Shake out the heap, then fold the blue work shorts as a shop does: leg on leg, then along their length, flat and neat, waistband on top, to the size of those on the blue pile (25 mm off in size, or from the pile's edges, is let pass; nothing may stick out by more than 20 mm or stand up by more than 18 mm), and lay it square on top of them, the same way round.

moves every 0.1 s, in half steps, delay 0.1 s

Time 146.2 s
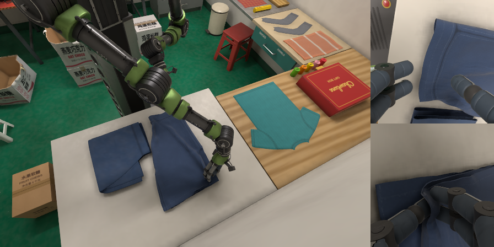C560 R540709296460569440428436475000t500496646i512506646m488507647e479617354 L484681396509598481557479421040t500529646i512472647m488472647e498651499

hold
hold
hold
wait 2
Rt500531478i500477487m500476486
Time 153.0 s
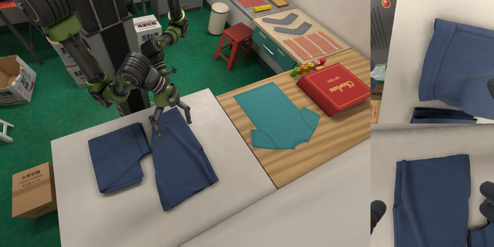C560 R497639325525581447411498455100t500441646i512558647m488558646e419658377 L484681395509598481557479420118t500569645i512433647m488433647e499651498

B508523458
R505500503 B510530446
B512536437
B513540430
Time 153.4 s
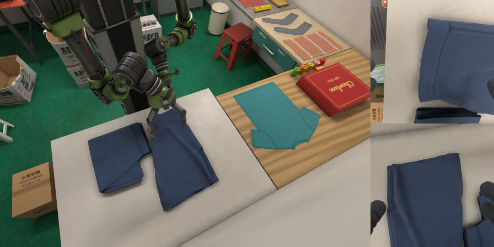C560 R492639322518581444406498467100t500441646i512558647m488558646e422658384 L487681394507598480546479414118t500569645i512433647m488433647e518651493

B514541425
B515541423
B515541424
B513539429
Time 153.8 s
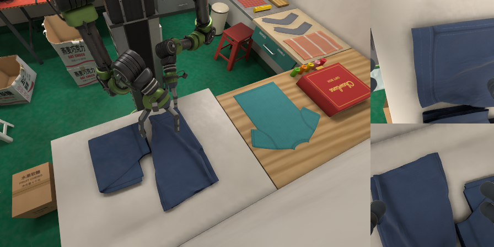C560 R483639319505581441401498488100t500441646i512558647m488558646e427658395 L494681390502598479526479406118t500569645i512433647m488433647e545651480

B511534437
B510528448
B508522460
B505515473
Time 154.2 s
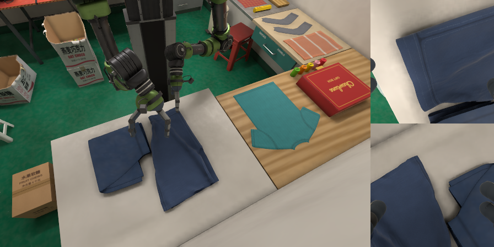C560 R475639318495581441400498505100t500441646i512558647m488558646e432658401 L498681386498598479510479403118t500569645i512433647m488433647e563651467

B501507487
hold
hold
hold
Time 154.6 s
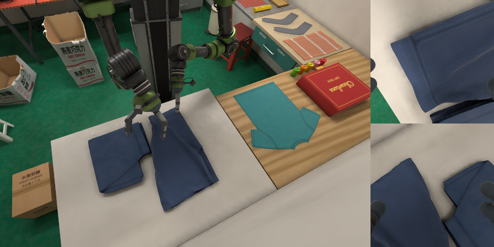C560 R473639318493581442400498509100t500441646i512558647m488558646e433658403 L498681385498598479506479402118t500569645i512433647m488433647e565651465

hold
hold
hold
hold
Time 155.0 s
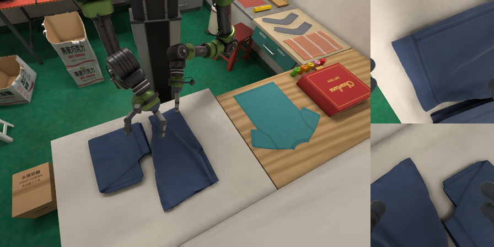C560 R473639318493581442400498509100t500441646i512558647m488558646e433658403 L498681385498598479506479402118t500569645i512433647m488433647e565651465

hold
R499504497501502498500t500501499i500499499m500499500 L502498492500498500500
R505512489505506496500t500503500i500498500m500496501 L508498479500496500500t500495501i500504501m500504501
R511524478509510494500t500502500m500497501 L518498459503492499500t500497500i500503500m500503500
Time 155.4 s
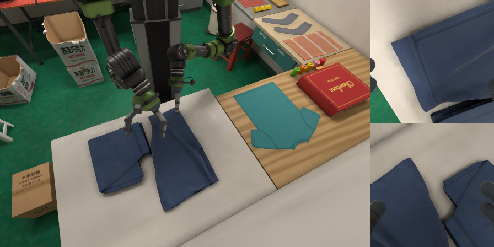C560 R473639317493581442400498509099t500442646i512557647m488558646e433658402 L498681384498598479507479402118t500569645i512433647m488433647e563651465

R513530471512512491500t500506501i500495501m500494501 L524496445503490499500t500493501i500506501m500505501
R516538465514514488500t500514501i500489501m500488501 L530496432504486500500t500482502i500514502m500513502
R518542459516516486500t500504500i500496500m500497500 L532494424504486500500t500496500i500504500m500503500
R519546458518518485500 L534494420505484499500t500499499i500502499m500502499
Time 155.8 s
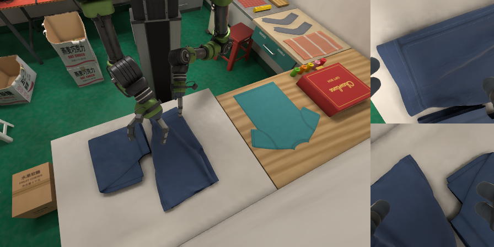C560 R475645312493586449401502517082t500451647i512550647m488549648e434658399 L503681375499598481513482403097t500556647i512442648m488441648e553654465

R520546456518518485500t500505499i500495499m500496499 L536494419504484498500t500501498i500500498m500500498
R520546456518518485500t500501499i500498499m500498499 L536494419504484498500i500502499
R519548458518518485500t500505500i500497500m500497500 L536496419503484499500t500497500i500504500m500507500
R519546458517520484500t500514499i500488500m500489500 L536496419504484500500t500496500i500505500m500505500
